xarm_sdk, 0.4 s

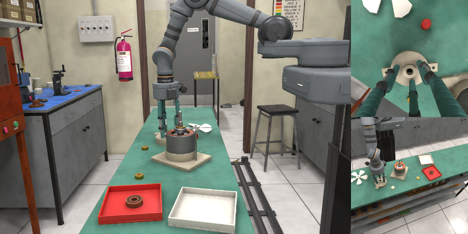R 551 -182 902, -1 0 -100, -100 9 1, 50. Base. Camera 458 898 1232, 5 -97 -24, -100 -5 -3
arm.set_servo_cartesian([550.8, -182.1, 902.2, 179.5, -0.2, -95.3])
arm.set_gripper_position(331)
base.move(0.0, 0.0, 0.0)

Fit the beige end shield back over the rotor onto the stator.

arm.set_servo_cartesian([550.9, -182.2, 902.0, 179.5, -0.2, -95.3])
arm.set_gripper_position(172)
base.move(0.0, -0.2, 0.0)
